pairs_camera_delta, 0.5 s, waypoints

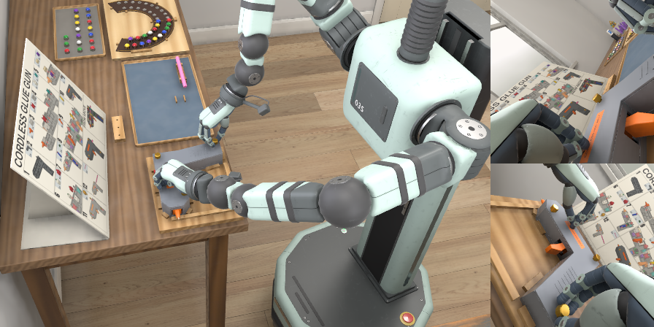R -77 -58 1461, -4 68 73, -89 31 -34, 8, tips 8 28 104, 21 48 105, 5 48 105, -9 36 47. L -182 43 1365, -46 35 82, 66 75 5, 0, tips 10 -41 102, 18 -39 104, 3 -43 106, -11 -42 102. Base. Camera 1096, 4 -68 -73

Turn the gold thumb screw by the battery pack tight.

R: position x=+0 y=+1 z=+0 rotation rx=+0.0 ry=-0.4 rz=-0.8 grip=+15 thumb thumb_x=+5 thumb_y=-6 thumb_z=+0 index index_x=-1 index_y=+8 index_z=+0 middle middle_x=+1 middle_y=+9 middle_z=+0 ring ring_x=+1 ring_y=-2 ring_z=+7 | L: position x=+1 y=+8 z=+9 rotation rx=-0.6 ry=+1.5 rz=-0.8 grip=+1 thumb thumb_x=+2 thumb_y=+0 thumb_z=+0 index index_x=-1 index_y=+4 index_z=-2 middle middle_x=+0 middle_y=+5 middle_z=-1 ring ring_x=+0 ring_y=+1 ring_z=+0 | base forward=+0 left=-1 turn_left=+0.0
